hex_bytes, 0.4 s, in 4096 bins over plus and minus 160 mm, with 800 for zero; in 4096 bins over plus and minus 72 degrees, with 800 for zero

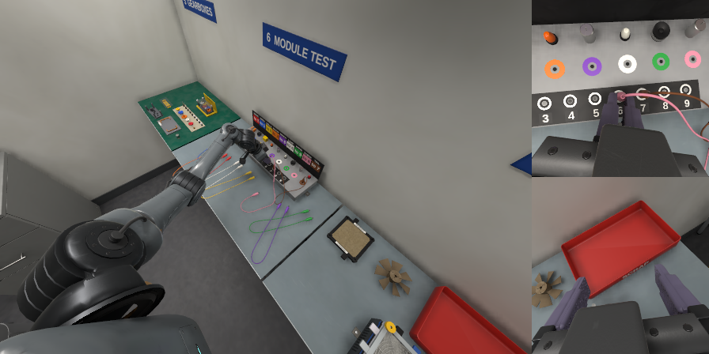R 501 573 -218, 71 67 20, 27 0 -96, 94. L 8 715 615, 44 88 19, 41 0 -91, 11. Base. Head 50 55. Camera 798, 0 82 58, 100 0 0

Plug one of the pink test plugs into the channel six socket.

8008008008008008000007ED7F1818800800800FFF800800800800800
